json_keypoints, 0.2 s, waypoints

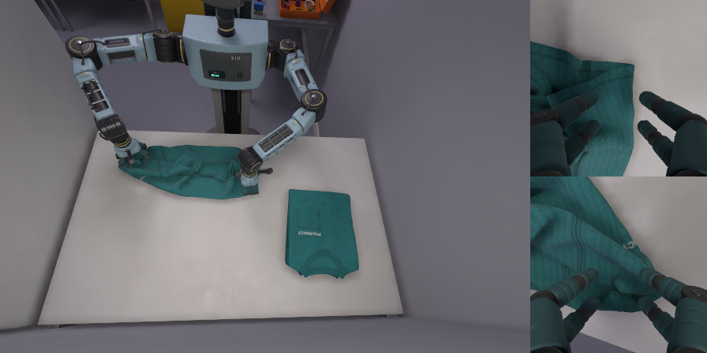R 446 -355 102, 0 0 -100, 48 -88 0, 44, tips 19 -30 131, 19 30 131, -19 30 131, -19 -30 131. L 531 98 66, 0 0 -100, 99 15 -1, 43, tips 19 30 131, 19 -30 131, -19 -30 131, -19 30 131. Base. Camera 963 75 1056, -43 9 -90, 1 100 9
{"right": {"points": [446.1, -355.9, 222.0, 430.8, -327.6, 102.0, 461.7, -383.4, 101.9], "thumb": [18.7, -29.7, 130.6], "index": [18.6, 30.2, 130.6], "middle": [-18.6, 30.1, 130.7], "ring": [-18.6, -30.1, 130.8]}, "left": {"points": [532.0, 98.5, 186.4, 562.6, 103.0, 66.2, 500.2, 93.3, 66.6], "thumb": [18.8, 29.6, 131.1], "index": [18.6, -29.8, 131.0], "middle": [-18.6, -29.9, 131.3], "ring": [-18.6, 30.3, 130.8]}, "base": [0.0, 0.0, 0.000]}

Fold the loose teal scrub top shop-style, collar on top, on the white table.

{"right": {"points": [450.4, -357.3, 221.0, 439.3, -326.9, 101.1, 461.6, -386.7, 100.9], "thumb": [18.7, -29.9, 130.7], "index": [18.6, 30.6, 130.6], "middle": [-18.6, 30.4, 130.8], "ring": [-18.6, -29.6, 130.8]}, "left": {"points": [537.8, 97.9, 182.4, 569.4, 103.2, 62.4, 506.9, 91.2, 62.3], "thumb": [18.8, 29.8, 131.1], "index": [18.6, -29.6, 131.1], "middle": [-18.6, -30.2, 131.3], "ring": [-18.6, 30.6, 130.9]}}
